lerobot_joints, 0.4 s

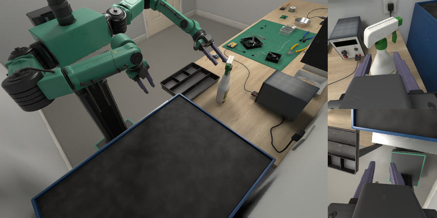R joints 102 17 -94 96 -79 73 -99, 358 99 242, 5 26 -96, -5 -96 -26, 30. L joints 71 111 -88 115 123 -10 -35, 481 462 227, 88 -16 -44, -18 -98 0, 45. Torso joints 799. Camera 812 -232 752, -48 43 -76, 73 68 -9
{"right_j1.pos": 101.5, "right_j2.pos": 17.4, "right_j3.pos": -94.3, "right_j4.pos": 95.8, "right_j5.pos": -79.1, "right_j6.pos": 72.8, "right_j7.pos": -99.1, "right_grip.pos": 37, "left_j1.pos": 70.6, "left_j2.pos": 111.3, "left_j3.pos": -87.7, "left_j4.pos": 115.3, "left_j5.pos": 122.5, "left_j6.pos": -10.4, "left_j7.pos": -35.2, "left_grip.pos": 56, "t1.pos": 798.6}

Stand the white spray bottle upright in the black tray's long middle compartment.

{"right_j1.pos": 101.5, "right_j2.pos": 17.4, "right_j3.pos": -94.3, "right_j4.pos": 95.9, "right_j5.pos": -79.2, "right_j6.pos": 72.8, "right_j7.pos": -99.1, "right_grip.pos": 37, "left_j1.pos": 63.8, "left_j2.pos": 103.7, "left_j3.pos": -84.1, "left_j4.pos": 110.4, "left_j5.pos": 117.1, "left_j6.pos": -6.0, "left_j7.pos": -29.5, "left_grip.pos": 56, "t1.pos": 798.6}
